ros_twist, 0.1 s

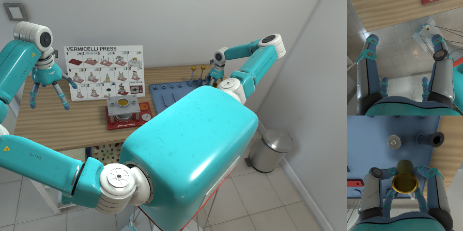R 284 -622 111, 0 0 -100, -97 -22 0, 46, tips 0 -28 122, 28 0 122, 0 31 123, -31 0 123. L 448 206 410, 0 0 -100, 0 -100 0, 126, tips 0 73 123, 73 0 123, 0 -73 123, -73 0 123. Base. Camera -186 401 973, 39 -56 -73, -73 -67 12

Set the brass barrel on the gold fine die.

right_twist: {linear: {x: 0.093, y: 0.202, z: 0.095}, angular: {x: 0.00, y: 0.00, z: 0.00}}
right_gripper: {position: 0.031}
right_thumb: {thumb_x: 0.000, thumb_y: 0.000, thumb_z: 0.000}
right_index: {index_x: 0.000, index_y: 0.000, index_z: 0.000}
right_middle: {middle_x: 0.000, middle_y: 0.000, middle_z: 0.000}
right_ring: {ring_x: 0.000, ring_y: 0.000, ring_z: 0.000}
left_twist: {linear: {x: 0.000, y: 0.000, z: 0.000}, angular: {x: 0.00, y: 0.00, z: 0.00}}
left_gripper: {position: 0.126}
left_thumb: {thumb_x: 0.000, thumb_y: 0.000, thumb_z: 0.000}
left_index: {index_x: 0.000, index_y: 0.000, index_z: 0.000}
left_middle: {middle_x: 0.000, middle_y: 0.000, middle_z: 0.000}
left_ring: {ring_x: 0.000, ring_y: 0.000, ring_z: 0.000}
cmd_vel: {linear: {x: 0.000, y: 0.000}, angular: {z: 0.00}}
